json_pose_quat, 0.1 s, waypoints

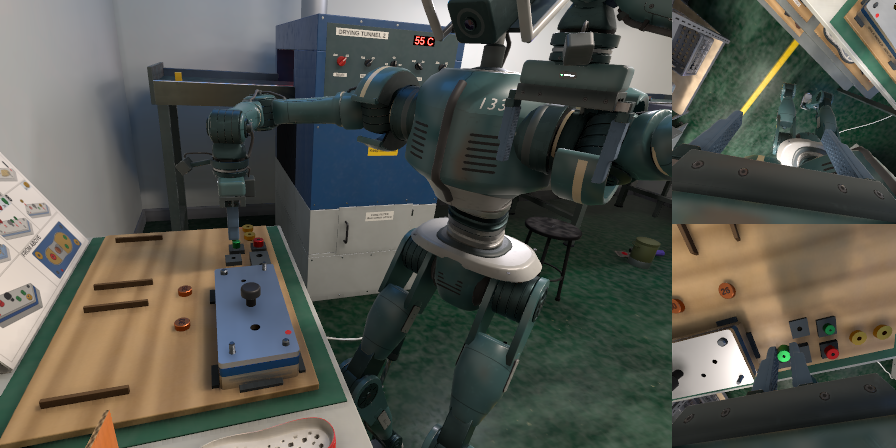R 403 -294 104, 0 1 -100, -48 -88 0, 17. L 214 192 334, 0 0 -100, 0 -100 0, 110. Base. Camera 772 347 444, -66 -63 -40, -71 70 6
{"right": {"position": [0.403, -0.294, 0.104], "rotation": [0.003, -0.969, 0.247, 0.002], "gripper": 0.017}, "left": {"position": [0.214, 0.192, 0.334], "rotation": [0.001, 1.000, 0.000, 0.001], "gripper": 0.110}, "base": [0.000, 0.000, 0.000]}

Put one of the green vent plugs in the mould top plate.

{"right": {"position": [0.418, -0.273, 0.111], "rotation": [0.000, -0.972, 0.236, 0.003], "gripper": 0.000}, "left": {"position": [0.215, 0.193, 0.334]}, "base": [-0.001, 0.000, 0.000]}
